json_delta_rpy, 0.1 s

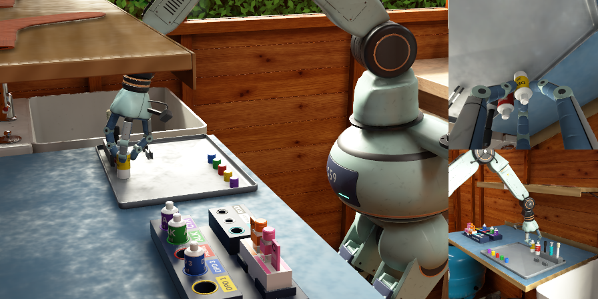R 551 -108 60, 23 0 -97, 94 26 22, 25, tips 0 -21 146, 17 10 146, -18 10 146. Base. Camera 718 1226 512, -27 -91 -32, -96 29 -1

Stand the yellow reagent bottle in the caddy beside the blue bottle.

{"arm": {"position": {"x": 0.5, "y": 5.1, "z": 7.8}, "grip": 0.07}}
